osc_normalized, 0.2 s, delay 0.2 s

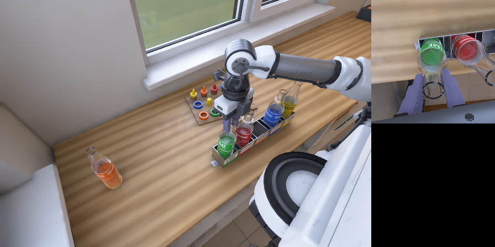R 469 -158 204, -7 1 -100, -10 -99 0, 28. Base. Camera 288 197 661, 48 -44 -76, -71 -70 -4

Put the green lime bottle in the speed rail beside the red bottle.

[-0.002, 0.000, -0.006, 0.000, 0.000, 0.000, -0.01, 0.000, 0.000, 0.000]
